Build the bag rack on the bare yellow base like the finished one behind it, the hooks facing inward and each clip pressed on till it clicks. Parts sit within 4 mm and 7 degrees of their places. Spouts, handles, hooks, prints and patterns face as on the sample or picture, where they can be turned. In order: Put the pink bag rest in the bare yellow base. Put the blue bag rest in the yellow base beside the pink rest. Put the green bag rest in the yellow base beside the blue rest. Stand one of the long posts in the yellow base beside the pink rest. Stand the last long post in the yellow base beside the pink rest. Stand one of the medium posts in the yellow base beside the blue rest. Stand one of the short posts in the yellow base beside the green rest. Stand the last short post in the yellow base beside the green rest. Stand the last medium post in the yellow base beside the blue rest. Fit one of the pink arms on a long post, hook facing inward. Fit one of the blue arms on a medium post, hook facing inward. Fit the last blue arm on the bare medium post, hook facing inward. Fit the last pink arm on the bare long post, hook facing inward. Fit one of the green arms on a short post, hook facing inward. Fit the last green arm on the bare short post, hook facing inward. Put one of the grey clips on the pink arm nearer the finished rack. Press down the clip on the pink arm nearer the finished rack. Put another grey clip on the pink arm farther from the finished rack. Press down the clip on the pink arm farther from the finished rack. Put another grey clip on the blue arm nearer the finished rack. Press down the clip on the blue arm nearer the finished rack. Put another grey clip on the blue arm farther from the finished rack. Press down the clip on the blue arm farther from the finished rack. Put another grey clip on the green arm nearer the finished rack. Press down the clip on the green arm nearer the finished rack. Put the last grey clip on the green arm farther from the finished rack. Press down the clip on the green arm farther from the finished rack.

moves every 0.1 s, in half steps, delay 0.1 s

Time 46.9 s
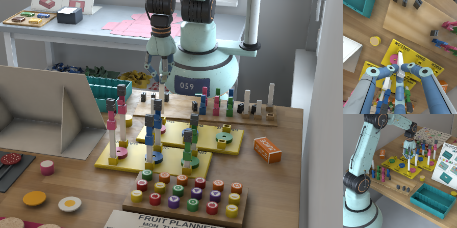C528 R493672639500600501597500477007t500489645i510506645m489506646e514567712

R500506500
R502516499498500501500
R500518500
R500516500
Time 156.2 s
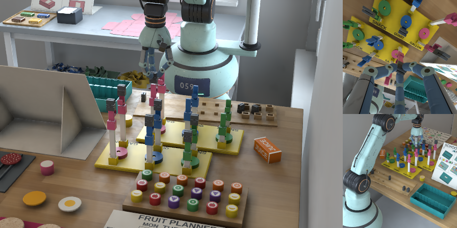C528 R488657614498600501403498524013t500485645i514507646m488507646e511579697

R499512503
R500512500
R499514498
R500510500
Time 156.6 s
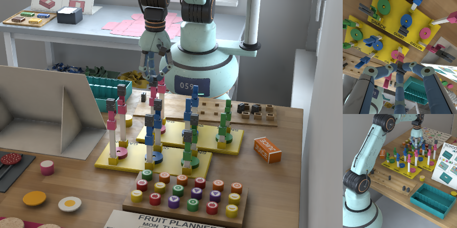C528 R488660614498600501403498524013t500485645i514507646m488507646e511579696

R500504500
hold
hold
Rt500505498i491497496m508496496
Rt500502499i497499499m503499499
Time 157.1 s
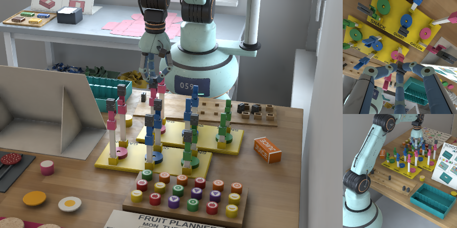C528 R488661614498600501403498524013t500485645i514507646m488507646e511579696

Rt500499500i501500500m499501500
R500500500t500497500i503501500m497502500
Rt500497500i503501500
hold
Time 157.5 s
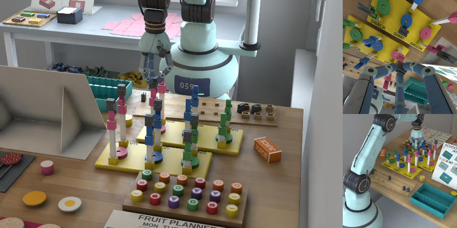C528 R488661614498600501403498524017t500484646i515508646m486508646e511579696

Ri501501500m497502500
Rt500498500
Rt500498501i501501500
Rt500498501
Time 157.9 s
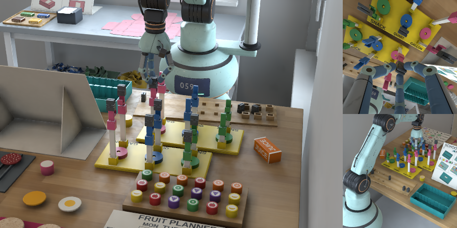C528 R488661614498600501403498524023t500481646i517509646m483510646e511579696

R500498500t500498501i501501501
R500490500
R500482500
R500478500
R500478500
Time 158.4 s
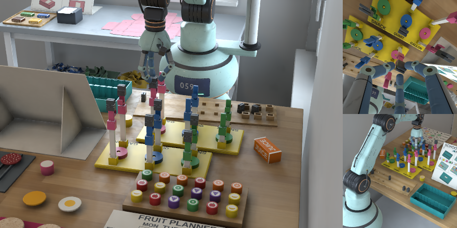C528 R488658614498600501403498524025t500479647i518510647m482510646e511579697

R500486500
hold
R500500500
hold
Rt500505500i495497500m504498500
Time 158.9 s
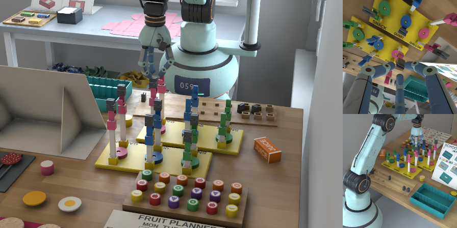C528 R488656614498600501403498524025t500479647i518510647m482510646e511578697

hold
R497500499t500505500i495497500
Rt500505500i495497499m504498500
Rt500505500i495497499m504498500
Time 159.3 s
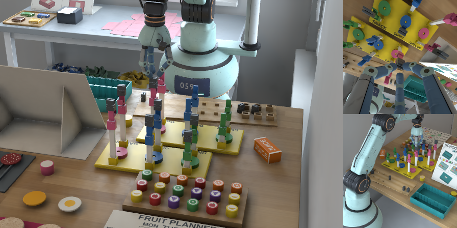C528 R488656614498600501403498524016t500484647i514508647m486508646e511578697

R498500501t500505500i495497500m504498500
Rt500505500i496498500m504498500
R497502499t500505500i496498500m504498500
Rt500505500i495498500m504497500
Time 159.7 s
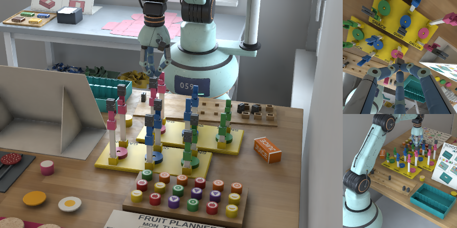C528 R488656614498600501403498524005t500490647i509505647m490506647e510578697

R498500501t500505500i496498500m504497500
Ri496498500m504497500
Rt500503499i497498498m502498499
Rt500506497i493495496m506496497
hold
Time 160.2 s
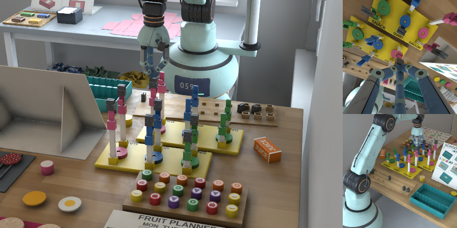C528 R487656614498600501403498524000t500493647i506504648m493504647e510579697

hold
R500504500
R500506500
R500508500
R500512500
R502516499t500507496i491494495m508495495
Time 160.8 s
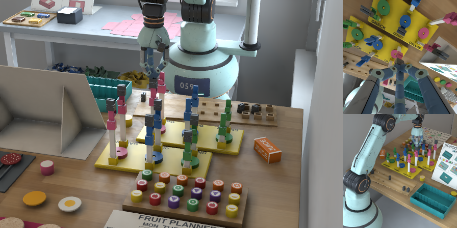C528 R487657614498600501403498524000t500494647i506504648m493504647e510579696

R501524497t500511494i486491491m513493492
R501530497t500513493i484490490m515491490
R501532497i484490490
R500534500
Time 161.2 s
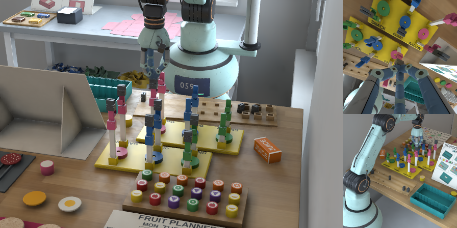C528 R488657614498600500403498524000t500494647i505504647m494504647e510579696

R499532498
R499524498
R499514498
R499502498
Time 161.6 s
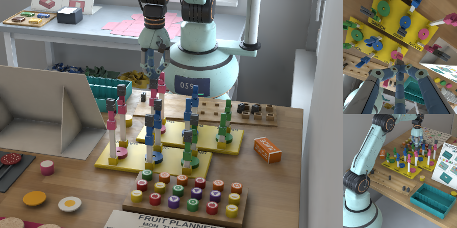C528 R488657614498600500403498524000t500495647i505504647m494504647e510579696

R500492500
R500486500
R500486500
R500492500
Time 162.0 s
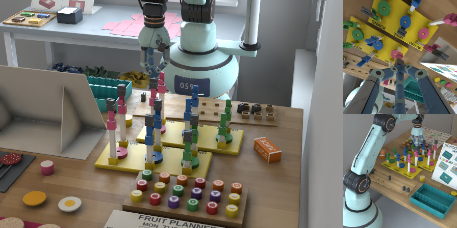C528 R488656614498600501403498524000t500494647i505504647m494504647e510579696

hold
hold
hold
R505488509500492500500t500510494i487492491m512493492
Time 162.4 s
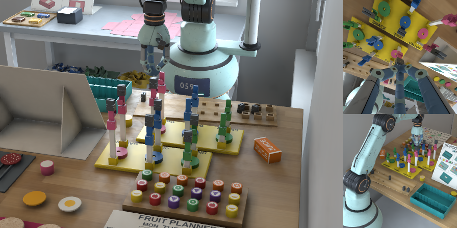C528 R488655614498600501403498524000t500494647i505504647m494504647e510579696

R513478521500482500500t500499498i498498496m501499497
R528486545500460500500t500485500i512506499m489506500
R543502570499440498500t500481500i516509500m485509500
R551514582499428498500
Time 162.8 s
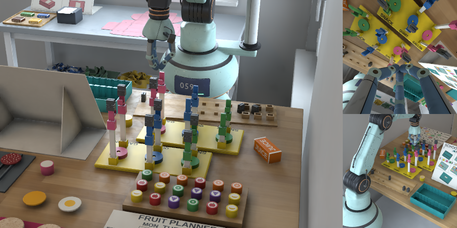C528 R492652621498600501400498501007t500487646i509506646m490506646e513574702

R553524586500420500500t500492500
R552528584502416499500t500498500i504502500m497502500
R553530586502414499500i501500500
R554532585502414499500
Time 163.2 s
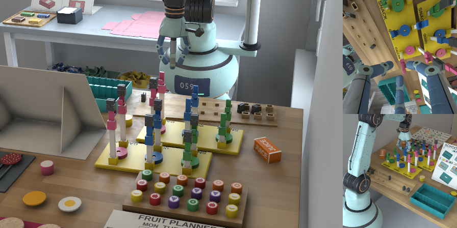C528 R504657639498600499417498444033t500475647i521513647m479512646e518563718

R553532586502416499500
R551536580502416499500
R547546575502416499500
R542562566504416499500
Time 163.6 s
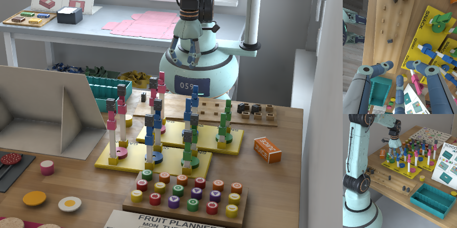C528 R515665658499600499467498405033t500475647i521512647m479512646e522557731

R533574554504420499500
R522584533502434499500
R513592519501452497500
R505592509501474497500
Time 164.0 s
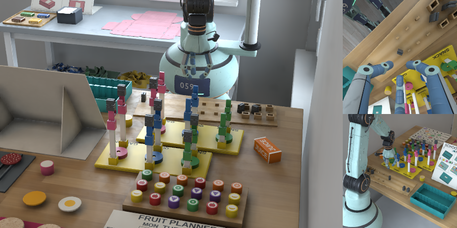C528 R522685668500600500525500403033t500475647i521512647m479512646e523558728

R501586502500490500500
R500566500
R500542500
R499520503
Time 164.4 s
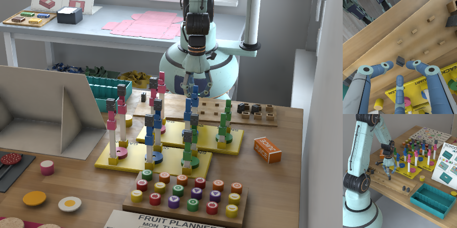C528 R522700669500600500530500404033t500475647i521512647m479512646e523564716

hold
R500500500
hold
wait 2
R500512500
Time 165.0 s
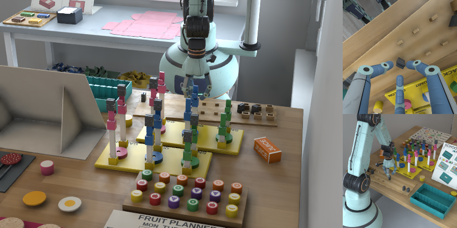C528 R522700669500600500529500404033t500475647i521512647m479512646e523564715

R500526500
R499530498
R500524500
R500514500
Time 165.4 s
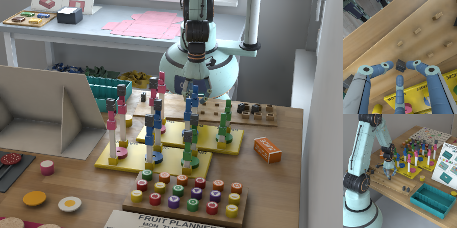C528 R522705668500600500529500404033t500475647i521512647m479512646e522567710

hold
hold
R500500500
Rt500505500i495497500m504497500
Rm509495500
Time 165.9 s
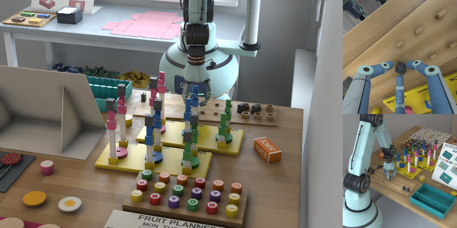C528 R522707669500600500529500404032t500476647i521512647m479512646e522567710

Rt500505500i495497500
Rt500505500i495497500m504498500
Rt500505500i496498500m502499500
Rt500502499i497498498m502499499
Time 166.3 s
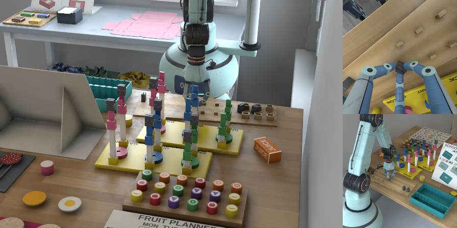C528 R522707669500600500529500404019t500482647i516509647m486508647e522567710

Rt500504498i493496496m507496497
Rt500507496i489494494m512493494
Rt500508496i489494494m512494493
Rt500506497i491496496m509496495
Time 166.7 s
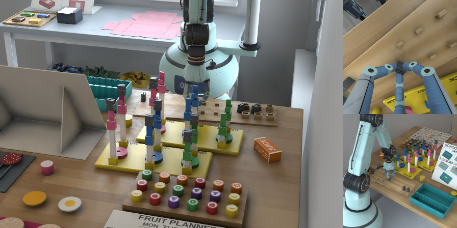C528 R522706669500600500529500404014t500484646i514507646m487506646e522567710

Rt500503498i493497496m507497496
Ri493497497m507497497
hold
R500498500
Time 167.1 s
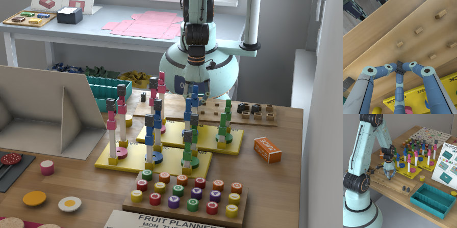C528 R522707669500600500529500404015t500484645i514507646m487506646e522567710

R500482500500498500500
R499464498500494500500
R494438496500482500500
R488418489500470500500
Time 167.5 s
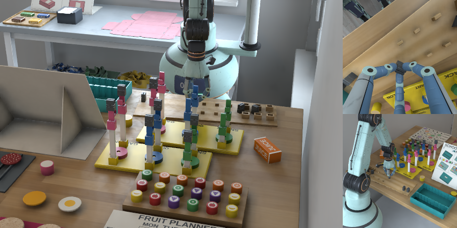C528 R522701668500600500533500406015t500484645i514507646m487506646e522565713

R478408478498460501500
R471408470498454501500t500505498i491496496m510496495
R463412460500450500500t500506497i490496495m511495494
R454418452500448500500t500507497i490495495
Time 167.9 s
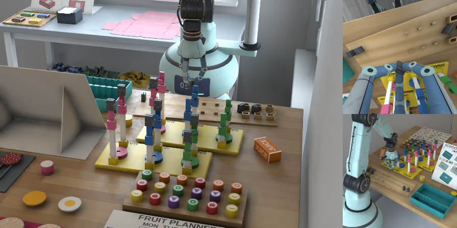C528 R516681663500600499561499421014t500484645i514507646m487506646e522559726

R450424447500450500500
R448424446498450501500
R448430448498452501500t500506498
R448430446498452501500
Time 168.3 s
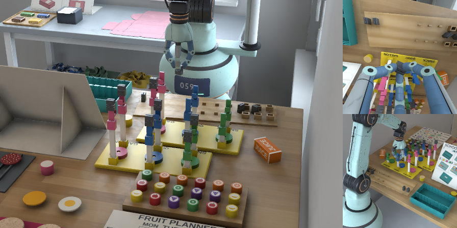C528 R504662650501600498588498453014t500484645i514507646m488506645e519559727

R448436446500458500500
R453448449500468500500
R466476463498482501500
R478502478
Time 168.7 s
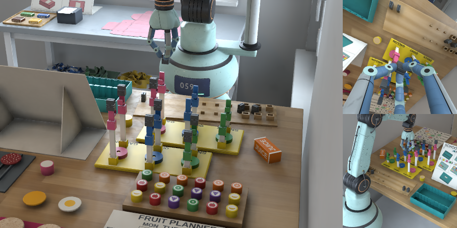C528 R495651640502600498597498474014t500484645i514507646m488506645e517561722

R490510491t500504498i491497496m509496495
R497504497500500500500t500503499i493498497m508498497
hold
hold
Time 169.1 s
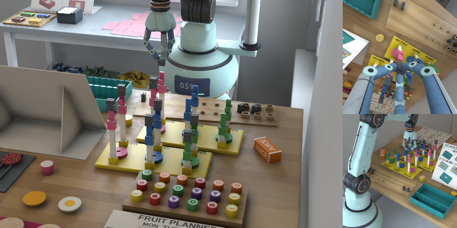C528 R493652638502600498597497476014t500484646i514507646m488507646e515563719

R502514499m508497496
R502524499501500502500
R502526499
R501520497
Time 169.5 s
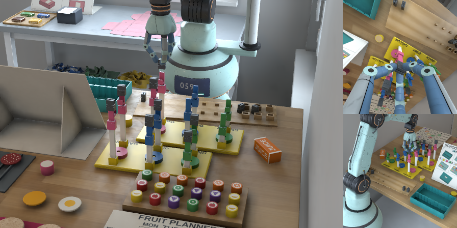C528 R493656638501600498597498476014t500484646i514507646m488507646e515563718

R500514500
R500512500
R500514500
R500514500
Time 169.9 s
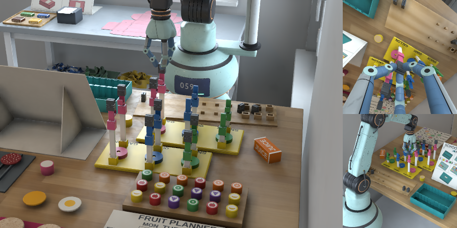C528 R493659638501600498597498476014t500484646i514507646m488507646e515564717

R500510500
hold
hold
Rt500503499i495498498m506498497
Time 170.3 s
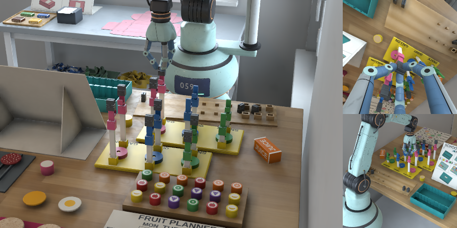C528 R493661638501600498597498476014t500484646i514507646m488507646e515564716

R500500500t500501499i498499499m502499499
Rt500499500i501501500m499501500
Rt500497500i503502500m497502500
Rt500497500
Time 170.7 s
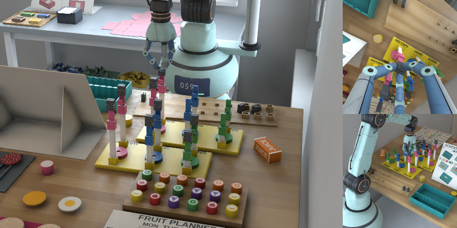C528 R493661638501600498597498476017t500483646i515508646m486507646e515564716

hold
Rm498501500
Rt500499500i501501500m498501500
R500498500t500499501m498502501
R500490500
R500482500t500499501
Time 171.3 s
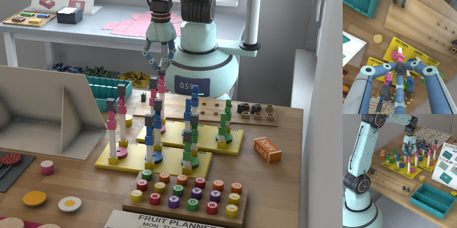C528 R493661638501600498597498476023t500480646i518510646m483509646e515564717

R500478500
R500478500m499500500
R500486500
hold
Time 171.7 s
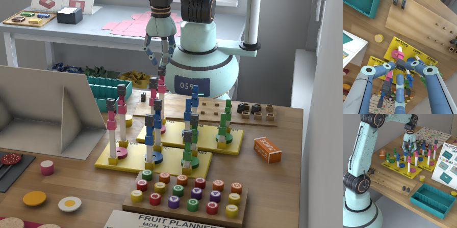C528 R493656638501600498597498476025t500479647i518510646m482510647e515563718

hold
R500500500t500505500i497498501m505497500
hold
Rt500506500i496498500
Rt500505500i495498500m505497500
